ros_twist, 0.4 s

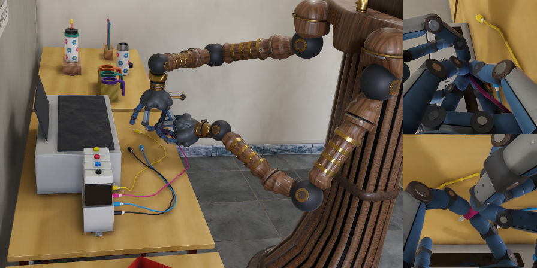R 684 -322 71, 0 0 -100, 77 63 0, 9, tips 0 -14 162, 115 0 177, -1 15 163, -116 0 177. L 663 -296 81, 61 -74 -28, -67 -30 -68, 1, tips 0 10 179, 12 -1 179, 0 -11 179, -10 0 180. Base. Camera 1213 1594 959, -33 -85 -41, -94 32 9

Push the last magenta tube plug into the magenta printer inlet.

right_twist: {linear: {x: 0.004, y: -0.003, z: 0.001}, angular: {x: 0.00, y: 0.00, z: 0.00}}
right_gripper: {position: 0.008}
right_thumb: {thumb_x: 0.000, thumb_y: -0.013, thumb_z: 0.008}
right_index: {index_x: 0.000, index_y: 0.000, index_z: 0.000}
right_middle: {middle_x: -0.007, middle_y: 0.020, middle_z: 0.013}
right_ring: {ring_x: 0.000, ring_y: 0.000, ring_z: 0.000}
left_twist: {linear: {x: 0.000, y: 0.000, z: 0.000}, angular: {x: 0.00, y: 0.00, z: 0.00}}
left_gripper: {position: 0.000}
left_thumb: {thumb_x: 0.000, thumb_y: -0.007, thumb_z: -0.005}
left_index: {index_x: -0.011, index_y: 0.000, index_z: -0.009}
left_middle: {middle_x: 0.001, middle_y: 0.014, middle_z: -0.007}
left_ring: {ring_x: 0.016, ring_y: 0.000, ring_z: -0.010}
cmd_vel: {linear: {x: 0.000, y: 0.000}, angular: {z: 0.000}}
